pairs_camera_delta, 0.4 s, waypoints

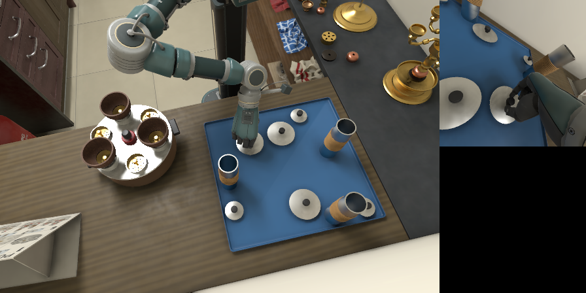R 98 -20 864, 5 43 90, -14 90 -42, 11, tips 15 27 124, 15 63 126, 7 44 75, -10 40 67, -22 39 60. Base. Camera 811, -5 -43 -90

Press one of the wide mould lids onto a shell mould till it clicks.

position x=+0 y=-4 z=-7 rotation rx=+0.2 ry=+0.0 rz=+0.0 grip=-11 thumb thumb_x=+0 thumb_y=+3 thumb_z=+0 index index_x=+1 index_y=-9 index_z=-1 middle middle_x=+0 middle_y=+0 middle_z=+0 ring ring_x=+0 ring_y=+0 ring_z=+0 little little_x=+0 little_y=+0 little_z=+0 | base forward=+0 left=+0 turn_left=+0.0
